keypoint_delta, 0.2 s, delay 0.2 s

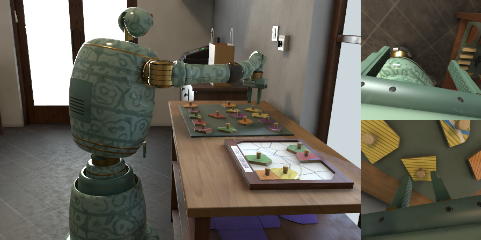R 382 381 1682, 0 100 0, -83 0 56, 36. L -258 752 1841, 0 100 -1, 100 0 -9, 110. Base. Camera 1243, 0 28 96, 100 -2 0

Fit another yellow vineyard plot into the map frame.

R501522500 L500500500 B500500500
